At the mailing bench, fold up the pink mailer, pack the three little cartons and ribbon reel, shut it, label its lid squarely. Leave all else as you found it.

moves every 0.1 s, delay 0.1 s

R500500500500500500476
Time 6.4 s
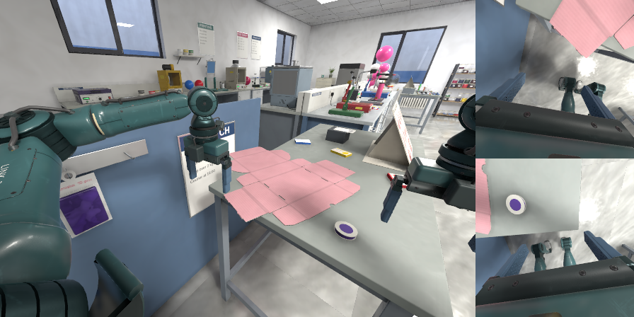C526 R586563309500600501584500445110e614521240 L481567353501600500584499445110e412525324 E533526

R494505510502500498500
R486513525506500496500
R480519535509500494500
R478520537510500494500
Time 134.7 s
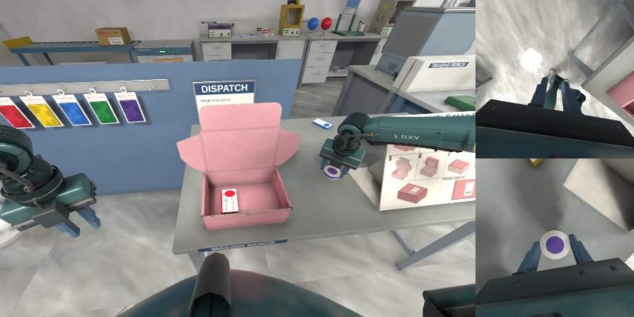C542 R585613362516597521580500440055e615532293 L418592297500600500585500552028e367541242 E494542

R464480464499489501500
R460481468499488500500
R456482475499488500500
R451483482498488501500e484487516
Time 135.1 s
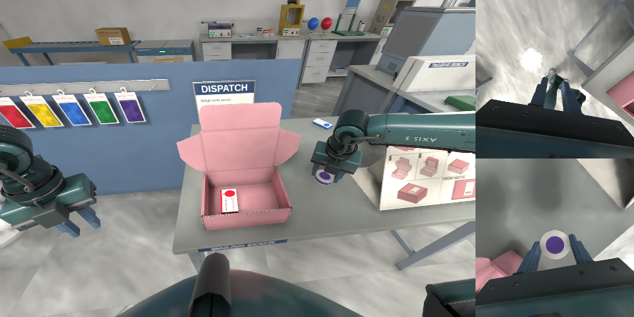C542 R569604348512597523588500453055e617529289 L418592297500600500585500552028e367541242 E494542

R449483489499489501500
R447484492500489500500
R447485493500488500500
R446490494500488501500
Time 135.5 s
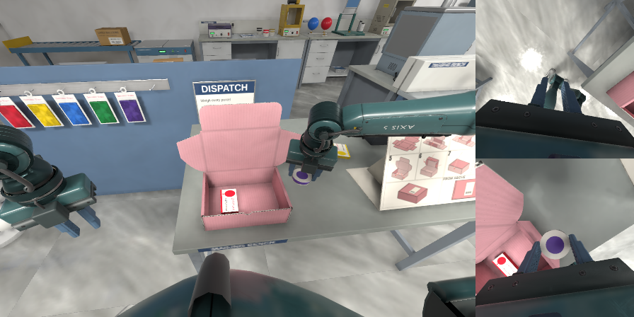C542 R545596341508597523596499471055e609524297 L418592297500600500585500552028e367541242 E494542

R446497496500488501500e463492524
R446504497500488501500e458496524
R445508498500488500500e457501523
R444508498501488500500e454503521
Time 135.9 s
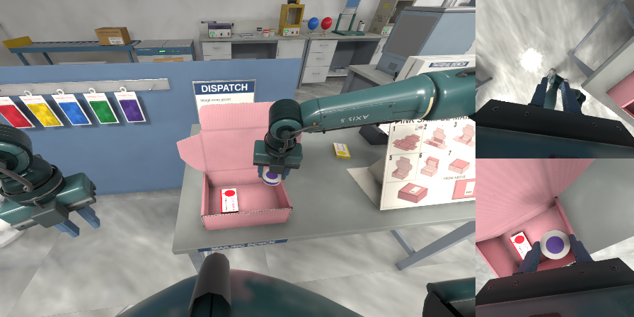C542 R525594339504597524599500487055e592520308 L418592297500600500585500552028e367541242 E494542

R444506499501488501500e454504517
R444504498501488501500e453505514
R448504498501489500500e456505510
R467502498
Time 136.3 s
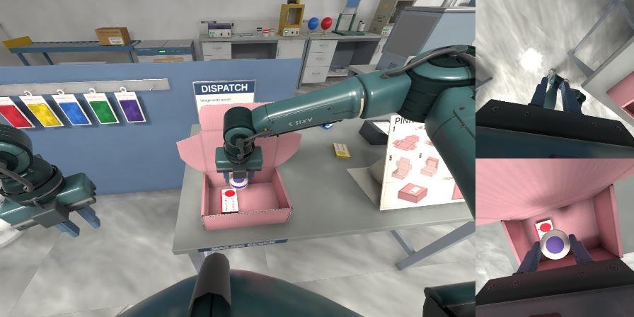C542 R498598338499597525600500506055e572522315 L418592297500600500585500552028e367541242 E494542

R489501499500498501500
hold
hold
R500500500
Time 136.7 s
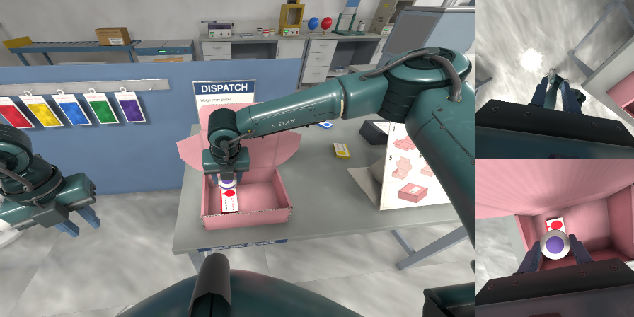C542 R492598338497597525599500510055e565523317 L418592297500600500585500552028e367541242 E494542

hold
R500512500
R501533500
R501546500
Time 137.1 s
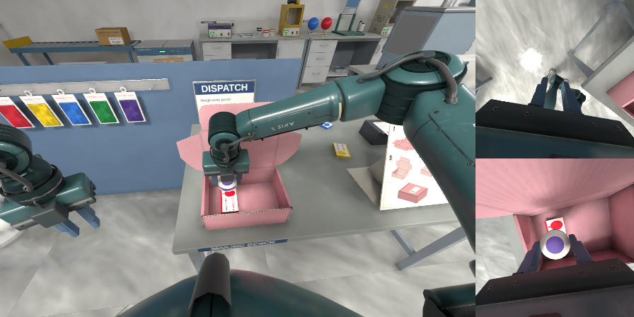C542 R492602338497597525600500510055e565524317 L418592297500600500585500552028e367541242 E494542

R501543500
R501533500501500500500
R500524500
R500514500
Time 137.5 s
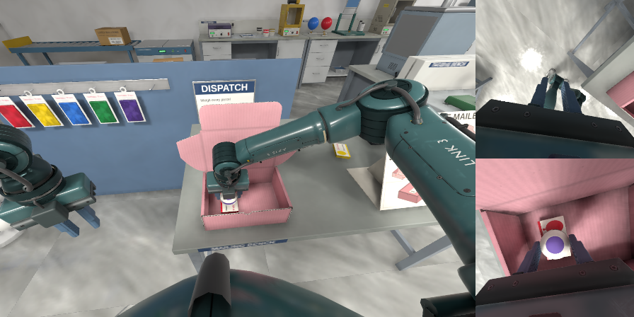C542 R492618338498597526600500510055e562534318 L418592297500600500585500552028e367541242 E494542

hold
R500501500
hold
hold
R500500500500500500513
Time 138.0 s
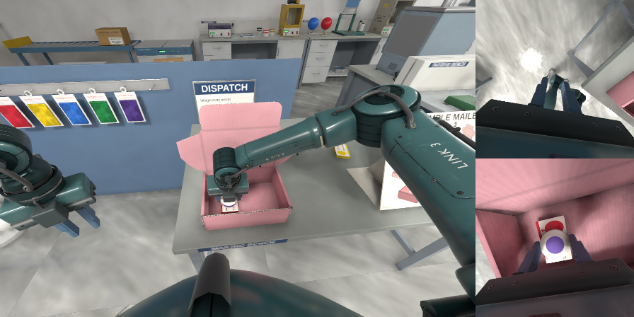C542 R492621338498597526600500510055e561536319 L418592297500600500585500552028e367541242 E494542

hold
hold
hold
R500489500
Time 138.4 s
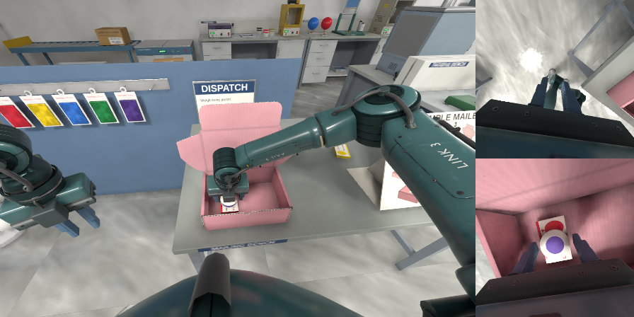C542 R492621338498597526600500510068e561536319 L418592297500600500585500552028e367541242 E494542

R500468500
R500453500
R500448500
R500461500e504477496
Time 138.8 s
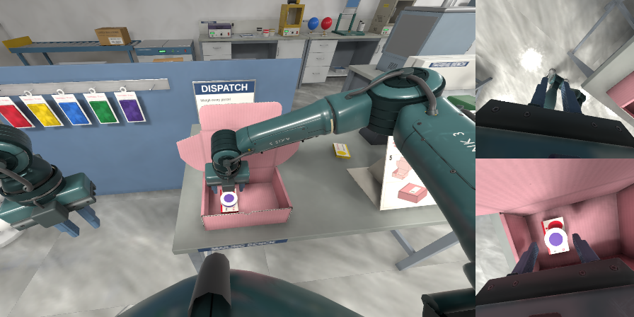C542 R492609338497597526600500510068e564529318 L418592297500600500585500552028e367541242 E494542

R500482501e500488498
R500496501e501495499
hold
hold
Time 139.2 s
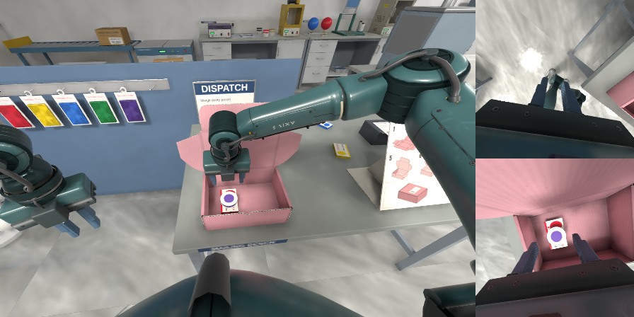C542 R492599338498597526600500510068e565523317 L418592297500600500585500552028e367541242 E494542

R500498500 L500497500
R500491500e500492500 L500491500e500489500
R500483500e500484500 L500483500e500481500
R500479500e500479500 L500478500e500479500
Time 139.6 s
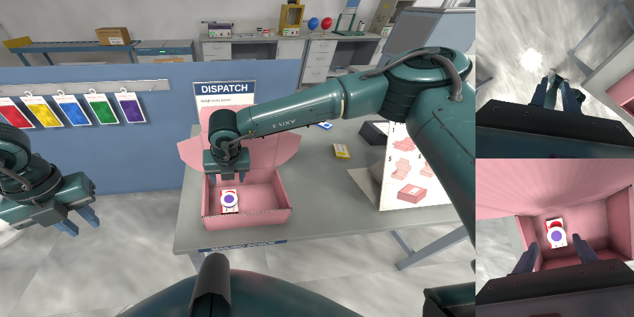C542 R492598338498597526600500510068e565524317 L418591297500600500585500552028e367541242 E494542

R500481500e500480500 L500480500e500481500
R500486500e500484501 L500486500e500483500
R500494500
hold
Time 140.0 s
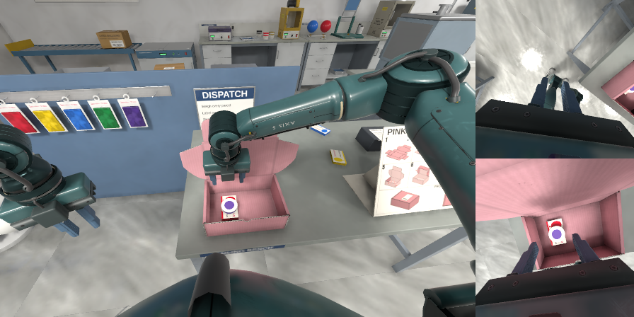C542 R492599338498597526600500510068e565524317 L418592297500600500585500552028e367542242 E494542

hold
hold
hold
hold
B500498503
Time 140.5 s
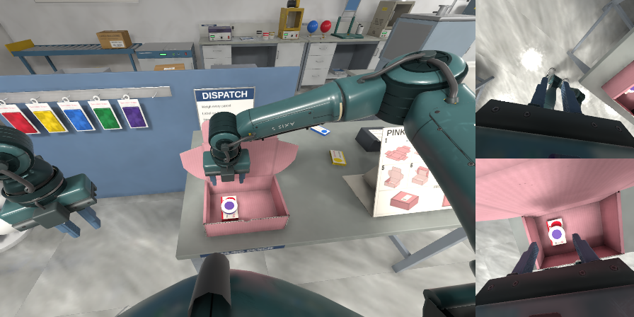C542 R492599338498597526600500510068e565524317 L418592297500600500585500552028e367541242 E494542

B499494507
B498491511
B498488515
B497485519
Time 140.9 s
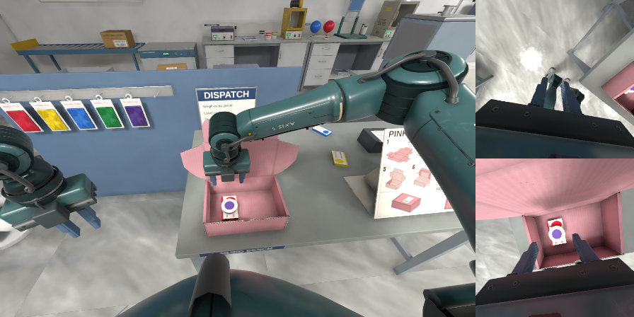C542 R492599338498597526600500510068e565524317 L418592297500600500585500552028e367541242 E494542

B496481523
B496478527
B496476530
B495473533
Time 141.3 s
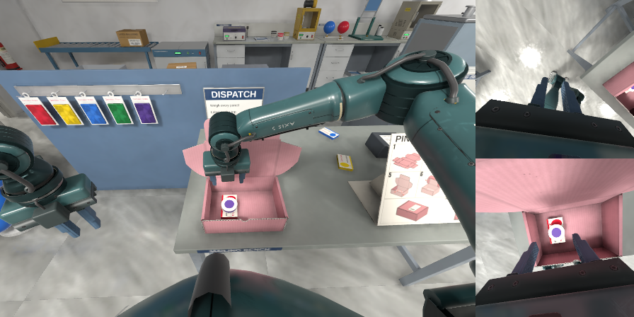C542 R492599338498597526600500510068e565524317 L418592297500600500585500552028e368541241 E494542

B495470536
B494468539
B494467542
B494465545
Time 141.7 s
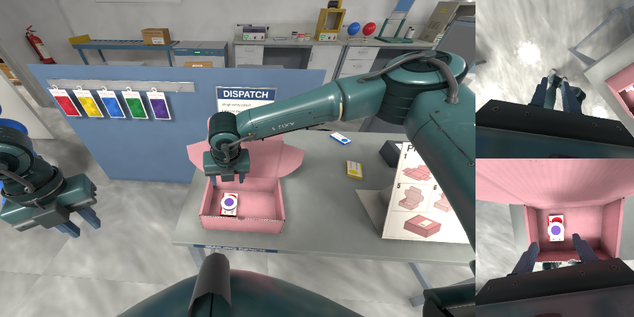C542 R492599338498597526600500510068e565524318 L418592297500600500585500552028e368541240 E494542

B494463546
B494462547
B494462548
B493461549
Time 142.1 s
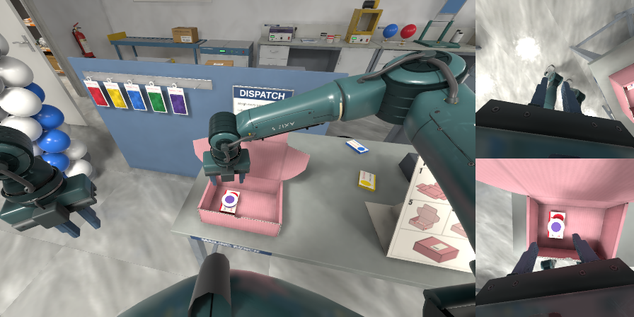C542 R492599338498597526600500510068e565524318 L418592297500600500585500552028e368541240 E494542

B493460550
B493460550
B494460549
B494460549
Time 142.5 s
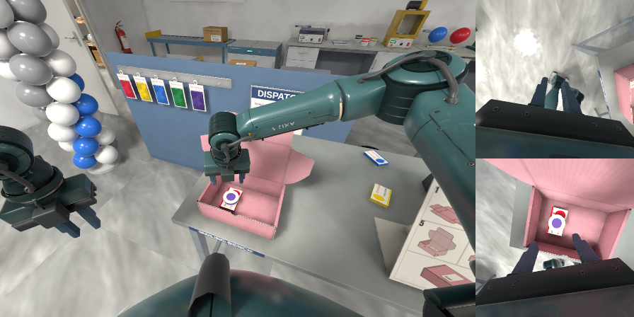C542 R492599338498597526600500510068e565524317 L418592297500600500585500552028e366541242 E494542

B494462547
B493463547
B493465545
B494466543
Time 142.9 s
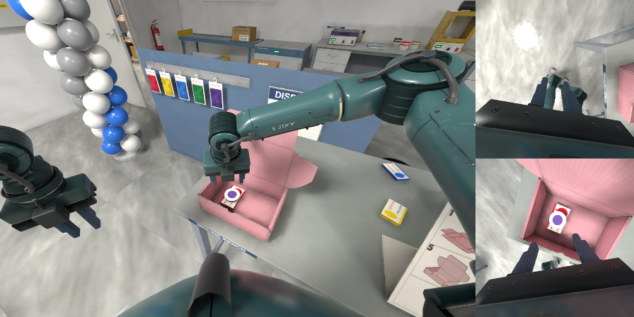C542 R492599338498597526600500510068e565524317 L418592297500600500585500552028e367541242 E494542

B495467540
B495470537
B495472534
B495475532
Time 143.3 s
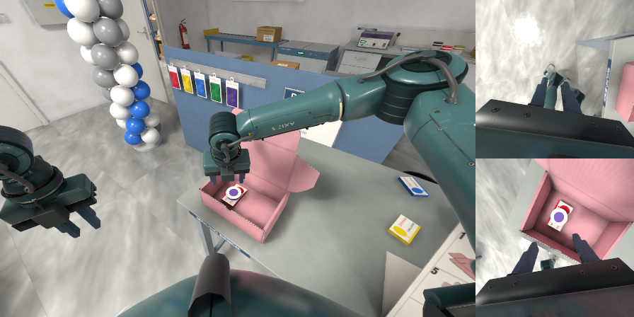C542 R492599338498597526600500510068e565524317 L418592297500600500585500552028e366541242 E494542

B496477529
B496480525
B497483521
B497487516
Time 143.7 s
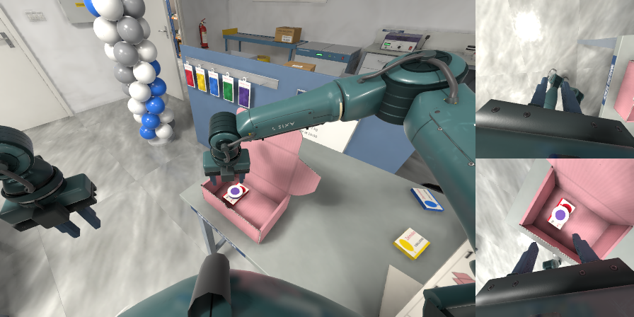C542 R492599338498597526600500510068e565524317 L418592297500600500585500552028e367541241 E494542

B498490512
B498493509
hold
hold
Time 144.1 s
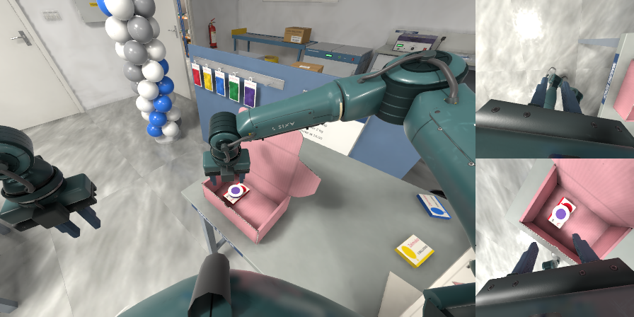C542 R492599338498597526600500510068e565524317 L418592297500600500585500552028e367541242 E494542

hold
R515489488497511501540
R531478476495522502540
R538473471494526503539
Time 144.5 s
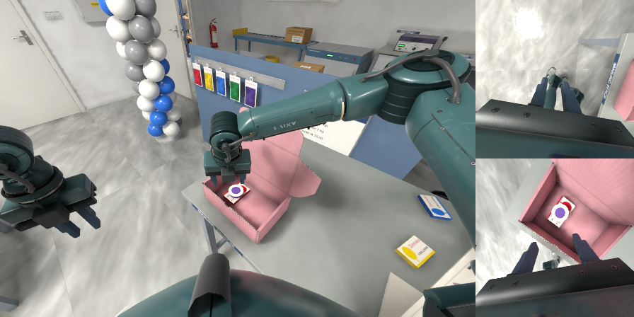C542 R495598336499597524600500504071e567523316 L418593297500600500585500552028e367541242 E494542

R539474470493527503500
R540476473493527502500
R542478477494527500500
R546480481494527499500e539489478
